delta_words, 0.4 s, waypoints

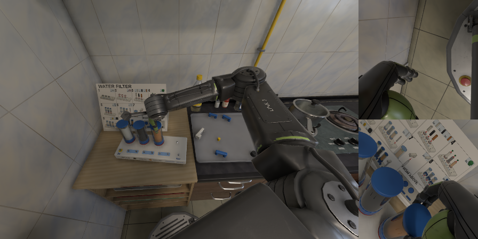R -117 441 394, 1 100 0, -29 1 96, 50, tips 16 14 124, 25 79 125, 6 79 125, -10 42 56, -22 42 51. L -235 953 -184, 54 61 -59, 69 -71 -10, 96, tips 15 12 123, 21 -106 124, 4 -106 125, -13 -107 122, -28 -104 102. Base. Head -25 45. Camera 1439, 0 71 71, 100 0 0

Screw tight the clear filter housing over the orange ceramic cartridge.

R right 1 up 1 away 2 tipaway 1 cw 52 close 15t499511499i499494499m500494499r500502499l501499501 L right 1 tipaway 0 B500500500 E501500
